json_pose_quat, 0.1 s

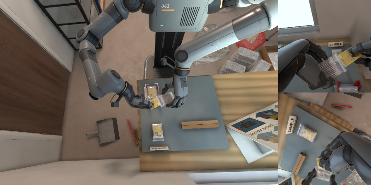R 545 -116 157, 11 95 -28, 7 -29 -95, 0, tips 16 40 123, 24 51 125, 6 52 124, -14 42 56. L 505 -37 140, 21 -43 -88, -91 -42 -1, 48, tips 17 -13 124, 26 -77 125, 6 -77 125, -15 -77 121. Base. Camera 713 -107 786, -34 -9 -94, -8 99 -7
{"right": {"position": [0.545, -0.116, 0.157], "rotation": [0.595, -0.801, 0.005, -0.068], "gripper": 0.000, "thumb": [0.016, 0.040, 0.123], "index": [0.024, 0.051, 0.125], "middle": [0.006, 0.052, 0.124], "ring": [-0.014, 0.042, 0.056]}, "left": {"position": [0.505, -0.037, 0.140], "rotation": [0.129, 0.817, -0.521, 0.214], "gripper": 0.048, "thumb": [0.017, -0.013, 0.124], "index": [0.026, -0.077, 0.125], "middle": [0.006, -0.077, 0.125], "ring": [-0.015, -0.077, 0.121]}, "base": [0.000, 0.000, 0.000]}

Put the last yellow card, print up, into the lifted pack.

{"right": {"position": [0.543, -0.112, 0.159], "rotation": [0.593, -0.801, -0.001, -0.075], "thumb": [0.019, 0.056, 0.117], "index": [0.023, 0.040, 0.120], "middle": [0.006, 0.047, 0.121], "ring": [-0.014, 0.043, 0.056]}, "left": {"gripper": 0.033, "thumb": [0.019, -0.033, 0.121], "index": [0.025, -0.067, 0.123], "middle": [0.006, -0.070, 0.123], "ring": [-0.015, -0.073, 0.121]}}
